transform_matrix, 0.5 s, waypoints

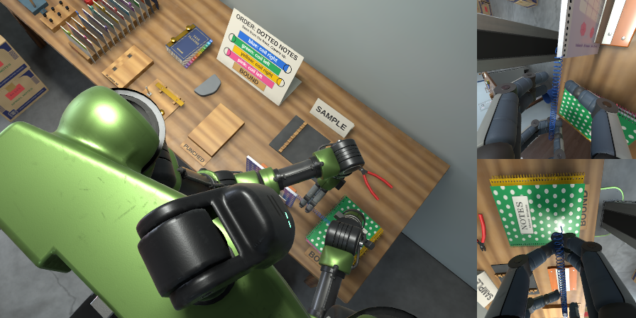R 380 -141 143, 0 0 -100, -100 2 0, 0, tips 0 -1 142, 12 1 145, -12 0 145. L 383 -17 165, -67 3 -74, 74 -1 -67, 25, tips 0 22 146, 12 -21 146, -12 -21 147. Base. Camera 33 -53 1336, 26 23 -94, 65 -76 -1
right matrix: -0.021 -1.000 0.001 0.380 -1.000 0.021 0.001 -0.141 -0.001 -0.001 -1.000 0.143; gripper: 0.000; thumb: 0.000 -0.001 0.142; index: 0.012 0.001 0.145; middle: -0.012 0.000 0.145
left matrix: 0.025 0.739 -0.673 0.383 1.000 -0.009 0.027 -0.017 0.014 -0.674 -0.739 0.165; gripper: 0.025; thumb: 0.000 0.022 0.146; index: 0.012 -0.021 0.146; middle: -0.012 -0.021 0.147
base: 0.000 0.000 0.000

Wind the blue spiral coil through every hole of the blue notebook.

right matrix: -0.021 -1.000 0.001 0.380 -1.000 0.021 0.000 -0.141 0.000 -0.001 -1.000 0.143; thumb: 0.000 0.015 0.132; index: 0.012 -0.014 0.136; middle: -0.012 -0.014 0.136
left matrix: 0.014 0.998 0.057 0.379 1.000 -0.014 0.009 -0.017 0.009 0.057 -0.998 0.169; gripper: 0.026; index: 0.012 -0.020 0.146
